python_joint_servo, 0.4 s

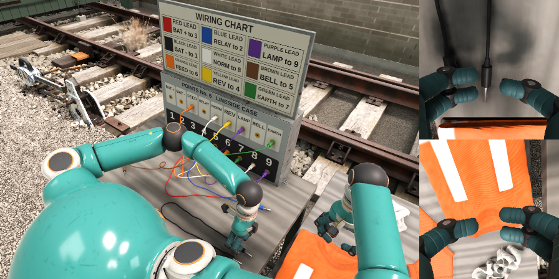R joints 104 112 -67 108 110 -98 -56, 394 -449 1034, -1 0 -100, 18 98 0, 21, tips 0 -20 129, 12 18 131, -12 19 130. L joints 122 3 -81 79 -83 83 96, 333 -210 878, -1 1 -100, 100 -7 -1, 21, tips 0 20 130, 12 -19 131, -12 -19 131. Torso joints 414. Base. Camera -148 -446 1705, 63 48 -62, 61 -79 1
right.servo_j([1.807, 1.949, -1.168, 1.887, 1.927, -1.715, -0.973])
right.gripper.move(0.021)
right.move_thumb(0.000, -0.020, 0.129)
right.move_index(0.012, 0.018, 0.131)
right.move_middle(-0.012, 0.019, 0.130)
left.servo_j([2.135, 0.059, -1.406, 1.378, -1.451, 1.455, 1.682])
left.gripper.move(0.021)
left.move_thumb(0.000, 0.020, 0.130)
left.move_index(0.012, -0.019, 0.131)
left.move_middle(-0.012, -0.019, 0.131)
torso.move(0.414)
base.move(0.000, 0.000, 0.000)

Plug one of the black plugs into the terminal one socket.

right.move_thumb(0.000, -0.020, 0.130)
right.move_index(0.012, 0.019, 0.131)
right.move_middle(-0.012, 0.019, 0.131)
left.servo_j([2.085, 0.050, -1.454, 1.380, -1.493, 1.409, 1.683])
left.gripper.move(0.016)
left.move_thumb(0.000, 0.016, 0.130)
left.move_index(0.012, -0.015, 0.131)
left.move_middle(-0.012, -0.015, 0.131)
